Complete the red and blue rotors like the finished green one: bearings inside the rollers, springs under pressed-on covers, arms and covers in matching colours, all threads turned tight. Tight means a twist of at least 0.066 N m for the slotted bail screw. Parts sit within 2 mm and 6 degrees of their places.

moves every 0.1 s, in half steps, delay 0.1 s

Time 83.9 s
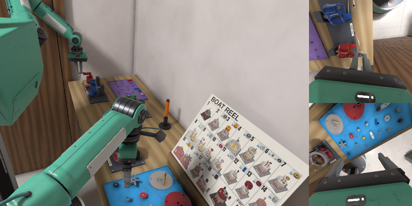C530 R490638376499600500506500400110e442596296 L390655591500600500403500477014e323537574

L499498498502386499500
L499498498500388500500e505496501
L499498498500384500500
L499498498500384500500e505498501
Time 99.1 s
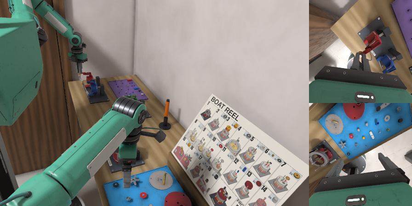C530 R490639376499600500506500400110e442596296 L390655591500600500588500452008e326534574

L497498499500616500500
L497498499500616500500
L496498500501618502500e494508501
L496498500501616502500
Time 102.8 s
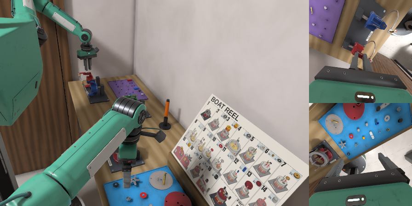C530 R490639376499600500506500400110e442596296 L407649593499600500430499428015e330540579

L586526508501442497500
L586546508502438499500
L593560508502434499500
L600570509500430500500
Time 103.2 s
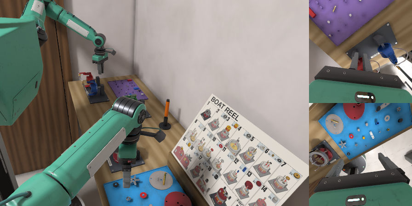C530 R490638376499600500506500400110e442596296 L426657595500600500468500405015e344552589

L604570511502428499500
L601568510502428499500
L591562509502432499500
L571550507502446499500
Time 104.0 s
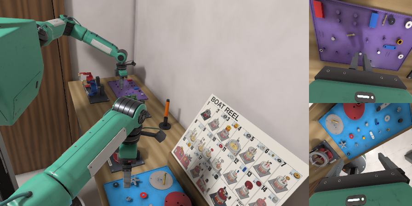C530 R490639376499600499506500400110e442596296 L457678598499600500540500409015e374581595

L496498498500500500500
hold
L499508498
L499514498
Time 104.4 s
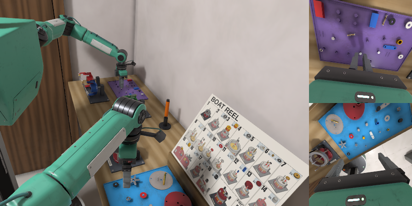C530 R490638376499600500506500400110e442596296 L457678598499600500541500409015e374582595

L499516498
L499512498
hold
L497500499
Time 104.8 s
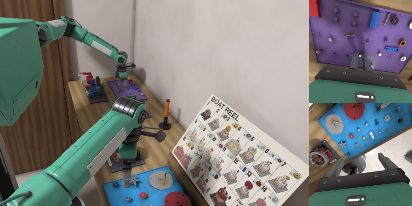C530 R490639376499600499506500400110e442596296 L457682598499600500540500409015e375583595

hold
L497498499500500500485
hold
hold
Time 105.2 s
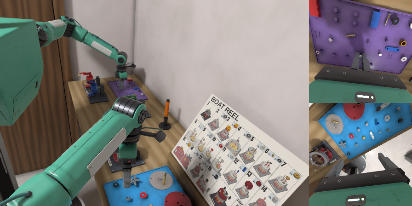C530 R490638376499600500506500400110e442596296 L457682598499600500540500409008e375583594

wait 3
L499482498
L498468497
L494458497502498499500
L484458496500492500500
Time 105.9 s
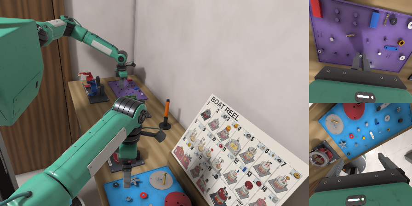C530 R490639376499600499506500400110e442596296 L457679598499600500540500409008e374582595

L460454495500476500500
L437450495500458500500
L414438495500444500500
L403430492500436500500e416420487
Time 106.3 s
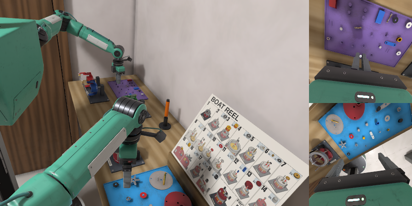C530 R490639376499600499506500400110e442596296 L450670598499600501555501417008e366574595

L395424492500432500500e411418478
L397426491500432500500
L410438492500440500500
L422450493498446501500
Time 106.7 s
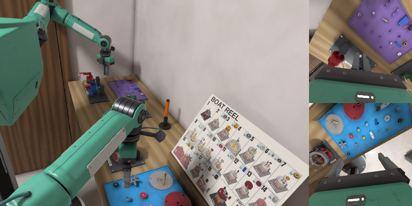C530 R490638376499600500506500400110e442596296 L429656596500600501587501451008e348556590

L422464493498450501500
L414476495500452500500
L405496493500452500500e442454460
L407512492499452498500
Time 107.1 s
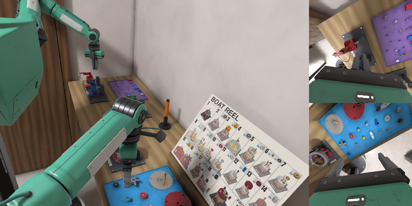C530 R490639376499600499506500400110e442596296 L413648595499600500599501486008e335543583

L430520495500462500500
L457520497500476500500
L483514498
L493504500
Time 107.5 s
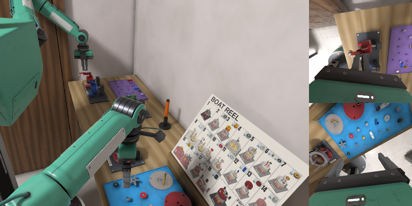C530 R490638376499600500506500400110e442596296 L398652594500600500599500514008e328538577

L497498499
hold
hold
L499500498
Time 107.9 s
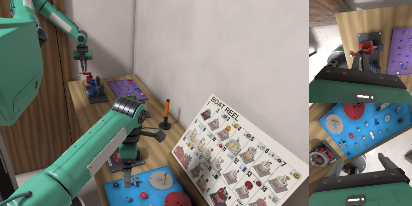C530 R490639376499600500506500400110e442596296 L397652594500600500599500515008e328538577

L499504498
L499506498
L499504498
L499504498
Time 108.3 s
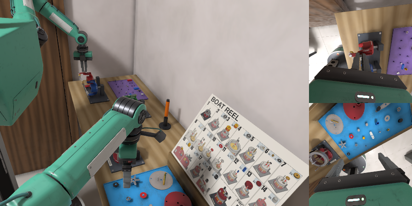C530 R490639376499600500506500400110e442596296 L397653594500600500599500515008e328538578

L497504499
L497504499
hold
L497498499
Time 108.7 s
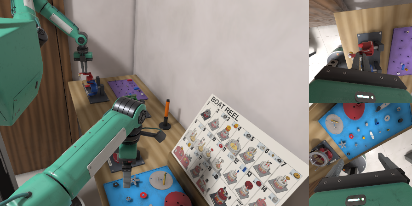C530 R490639376499600500506500400110e442596296 L398654594500600500599500514008e329538578

hold
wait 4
L497498499500514500500
L497498499500534500500
L497500499500566500500
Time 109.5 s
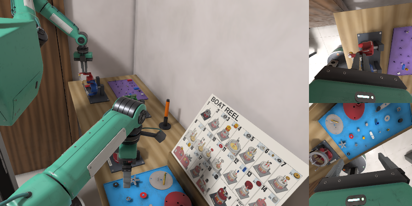C530 R490639376499600500506500400110e442596296 L398654594500600500599500511008e329538578

L497500499501592502500
L497500499501604502500
L497500499500608500500e494510501
L497498499500608500500
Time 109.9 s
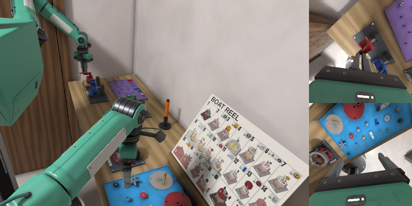C530 R490639376499600500506500400110e442596296 L398654594499600500589501455008e329539578

L497498499500608500500
L497498499500608500500
L497498499500610500500e494512501
L497498499500608500500
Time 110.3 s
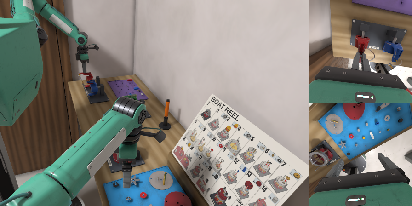C530 R490639376499600500506500400110e442596296 L398654594500600500531500405008e328540578

L497498499500608500500
L497498499500608500500
L497498499503608501500
L497498499503608501500e496508500
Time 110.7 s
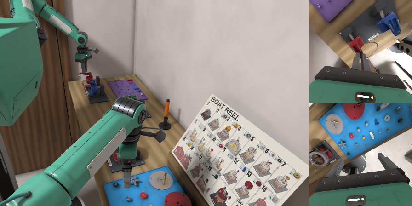C530 R490638376499600500506500400110e442596296 L398655594500600499456499410008e326541578

L497498499500610500500
L497498499500608500500
L497498499500608500500
L497498499500608500500
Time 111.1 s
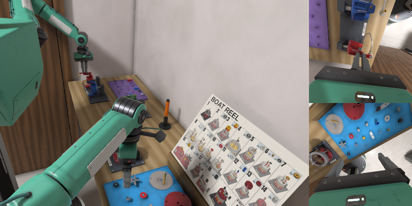C530 R490638376499600500506500400110e442596296 L398655594500600500406500466008e326543578

L496498498500608500500e498506501
L496498498500608500500
L496498498500608500500
L496498498500608500500e498506501
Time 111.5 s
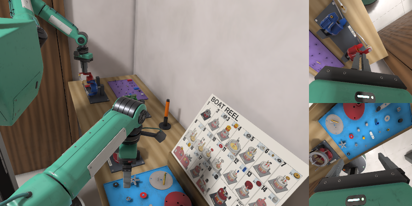C530 R490638376499600500506500400110e442596296 L398655594500600500409500542008e325543578

L496498498500598500510
L496498498500548500506
L497498499500492500500
L499498498500436500500e501502502
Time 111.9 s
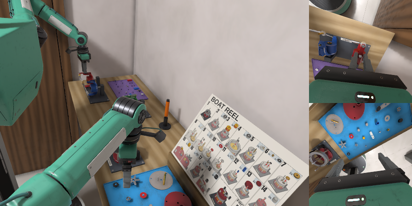C530 R490638376499600500506500400110e442596296 L397655594500600500450500587018e324544578

L499498498500402500500
L499498498500386500500
L499498498500384500500e505496501
L499498498500384500500
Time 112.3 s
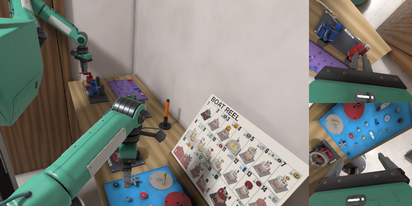C530 R490639376499600499506500400110e442596296 L397655594500600500410500544014e325543578

L499498498500384500500e504500502
L499498498502384499500
L499498498502384499500
L499498498500384500500e505496501
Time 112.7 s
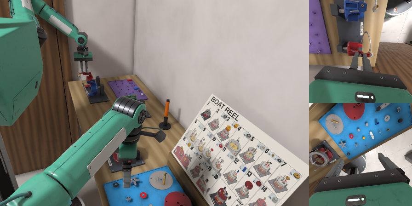C530 R490638376499600500506500400110e442596296 L397655594500600500407500462014e326542578

L497498499500384500500
L497498499500384500500e503500501
L497498499500382500500
L499498498500382500500
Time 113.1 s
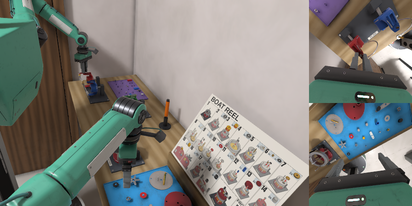C530 R490639376499600500506500400110e442596296 L397655594500600500466500406014e327541578

L499498498500384500500e504498502
L499498498502384499500
L499498498502382499500
L496498498500382500500
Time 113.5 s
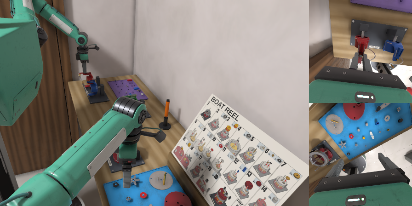C530 R490638376499600500506500400110e442596296 L397655594499600500547500412014e327540578

L499498498499384498500e503498501
L499498498501386497500
L499498498502384499500
L496498498500382500500
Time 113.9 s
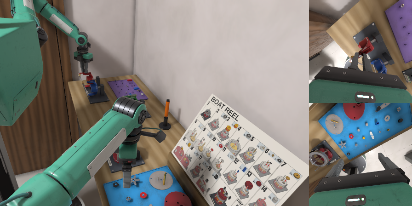C530 R490639376499600500506500400110e442596296 L398655594500600500594500466014e328539578

L499498498500384500500e505496501
L499498498500384500500
L499498498500384500500
L497498499502384499500
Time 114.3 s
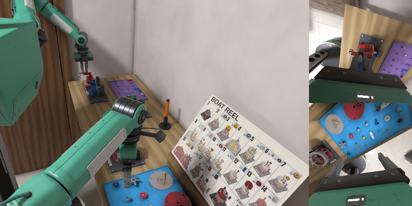C530 R490639376499600500506500400110e442596296 L397655594499600500583501556014e330537578

L497498499502396499500e504494500
L498498497499474498500
L499498498499556498486
L497498499500602500500
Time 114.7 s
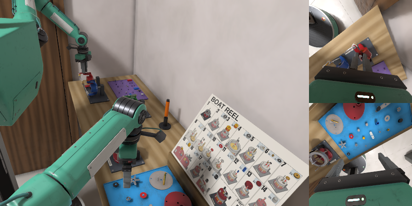C530 R490639376499600500506500400110e442596296 L397655594499600500537500593014e331536578

L497498499500612500500
L497498499500612500500e492512502
L497498499500612500500
L496498498500612500500
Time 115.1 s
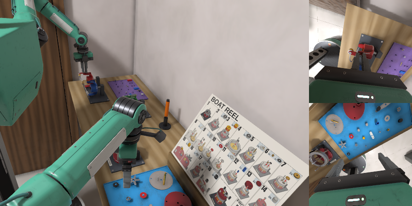C530 R490639376499600500506500400110e442596296 L397655594500600500591500542008e330538578

L496498498500612500500
L496498498501612502500e494510501
L496498498501610502500
L496498498500610500500
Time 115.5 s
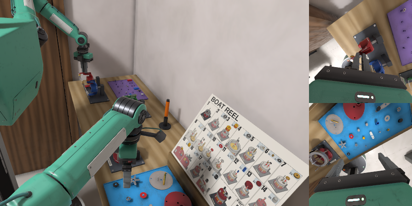C530 R490639376499600499506500400110e442596296 L398655594500600500593500464008e328539578

L496498498500610500500
L496498498501612502500e494512501
L496498498501610502500
L496498498500610500500
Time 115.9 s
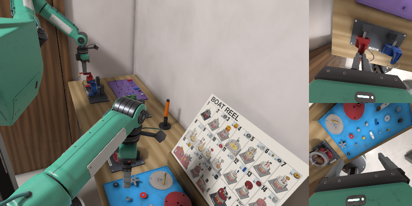C530 R490639376499600500506500400110e442596296 L398655594500600500539500408008e327540578

L496498498498612501500
L496498498501610502500
L497498499501610502500e497508502
L497498499500610500500
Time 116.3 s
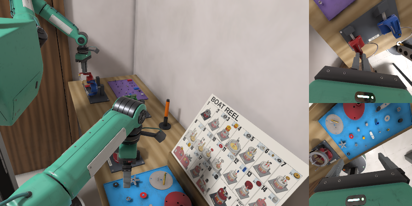C530 R490638376499600499506500400110e442596296 L398655594500600500462500408008e327541578

L497498499500610500500
L497498499500612500500
L497498499501612502500e494508501
L497498499501610502500
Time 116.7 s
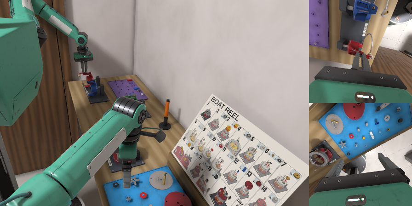C530 R490638376499600500506500400110e442596296 L398655594500600500407500463008e326542578

L497498499500612500500
L497498499500612500500
L497498499500610500500
L497498499500612500500e496506500
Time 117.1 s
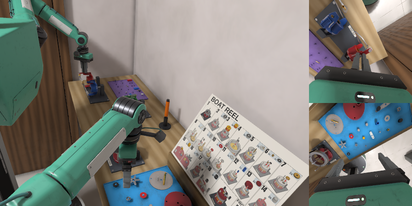C530 R490638376499600500506500400110e442596296 L398655594499600500409500541008e325543578

L497498499500604500500
L497496499500566500500
L497496499500526500500
hold
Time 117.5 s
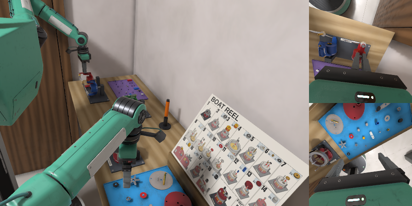C530 R490638376499600500506500400110e442596296 L397655594499600500454500589008e325544578

hold
L497496499500454500510
L497496499502410499506e500500500
L497498499502388499500
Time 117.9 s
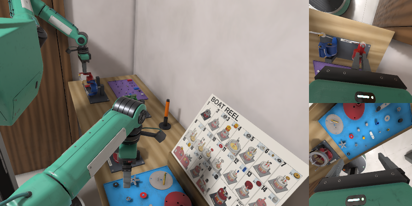C530 R490639376499600500506500400110e442596296 L397655594499600500447500585014e325544578

L498498497500388500500
L499498498500386500500
L499498498500386500500e505498501
L499498498500386500500
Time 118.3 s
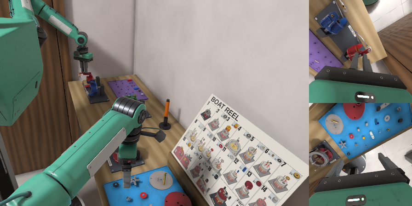C530 R490638376499600500506500400110e442596296 L397655594499600500402499520014e325543578

L499498498500388500500e501502502
L499498498502386499500
L499498498502386499500
L499498498500388500500
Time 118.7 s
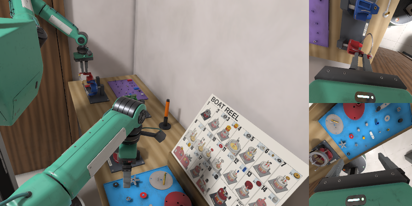C530 R490638376499600500506500400110e442596296 L397655594500600500419500442014e326542578

L498498497500388500500e503498501
L496498498500388500500
L497498499500386500500
L497498499500386500500e505496501
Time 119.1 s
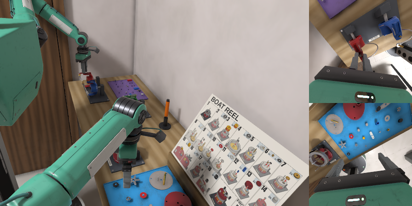C530 R490639376499600499506500400110e442596296 L397655594499600500486500401014e327541578

L499498498502386499500
L499498498502386499500
L499498498502386499500e505496501
L499498498499388498500
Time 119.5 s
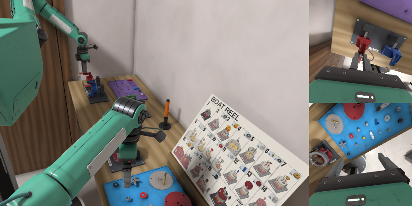C530 R490638376499600500506500400110e442596296 L397655594499600500563501422014e328540578

L499498498499388498500
L497498499500386500500
L499498498500386500500e505496501
L499498498502386499500
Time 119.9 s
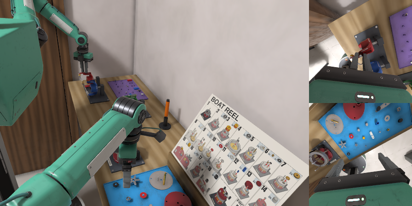C530 R490638376499600499506500400110e442596296 L397655594499600500600501492014e329538578

L499498498502386499500
L496498498500388500500e505494501
L497498499499386498500
L497498499502388499500
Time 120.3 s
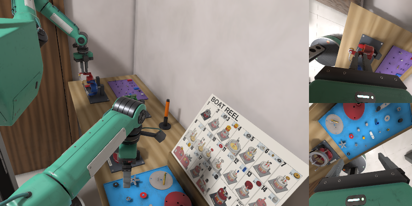C530 R490638376499600500506500400110e442596296 L397655594499600500574501567014e330537578

L499498498502402499500
L501498497500478500500e501504502
L499498498500558500486
L497498499500604500500
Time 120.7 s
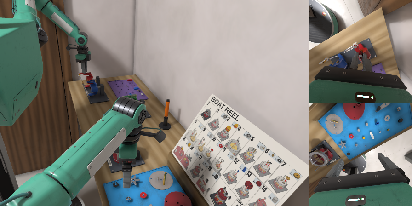C530 R490639376499600500506500400110e442596296 L398655594499600500527500596014e332536578

L497498499500614500500
L497498499500616500500e489514502
L497498499500612500500
L497498499500612500500
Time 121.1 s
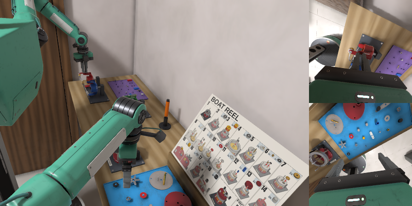C530 R490639376499600500506500400110e442596296 L398655594500600500587500550008e330538578

L497498499500612500500
L497498499501614502500
L497498499501614502500e494510501
L497498499500614500500
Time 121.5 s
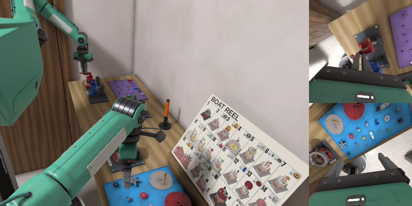C530 R490639376499600500506500400110e442596296 L397655594500600500596500471008e329539578

L497498499500614500500
L497498499500614500500
L497498499500614500500
L497498499500614500500e494510501
